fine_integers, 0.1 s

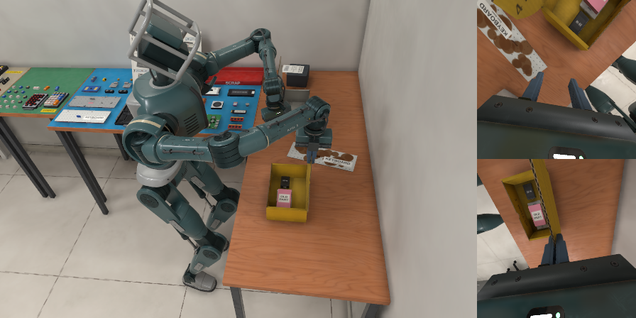R 555 -94 254, -2 -1 -100, 99 10 -2, 2. L 411 132 162, 14 -8 -99, -86 -50 -8, 50. Base. Camera 594 -955 1099, -23 68 -70, 97 24 -8
55543,-9424,25366,-20979,-23201,315,209,41124,13218,16159,27117,-15630,2522,4975,0,0,0

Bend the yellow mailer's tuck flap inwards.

55226,-9508,25261,-21489,-23759,-948,0,41141,13206,16139,27118,-15629,2523,4976,1,-13,0
